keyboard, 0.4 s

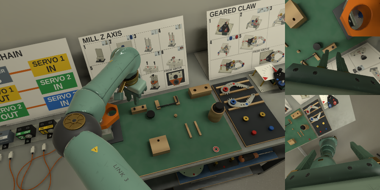R 497 310 296, 0 100 0, 100 0 2, 110. L -84 630 424, 0 100 -2, -84 1 54, 24. Base. Camera 737, -6 82 58, 100 7 0

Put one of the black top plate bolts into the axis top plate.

L> d1 f6 w1
